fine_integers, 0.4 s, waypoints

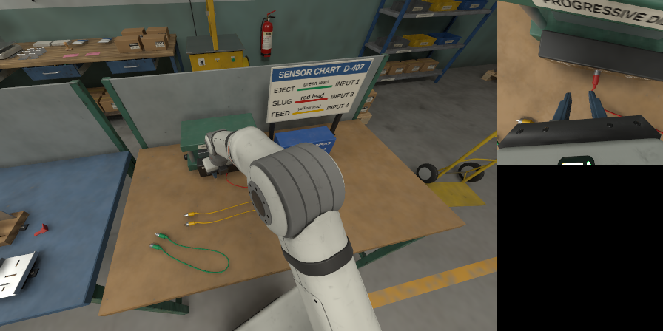R 86 683 84, 0 25 -97, 100 -2 -1, 32. Base. Head 61 49. Camera -39 218 679, 32 57 -76, 87 -49 0
8647,68340,8419,-21042,-20653,-2610,3226,0,0,0,10584,8623

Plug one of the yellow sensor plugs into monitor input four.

1336,64940,8647,-15618,-24560,-1958,3225,13,0,0,10571,8621
